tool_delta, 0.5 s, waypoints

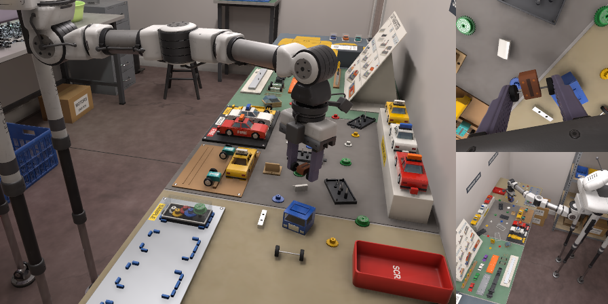R 160 433 736, 0 100 1, 60 1 -80, 51. Base. Camera 1322, 0 47 88, 100 -1 0

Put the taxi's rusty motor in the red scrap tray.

R500500501500500500490 B560415501
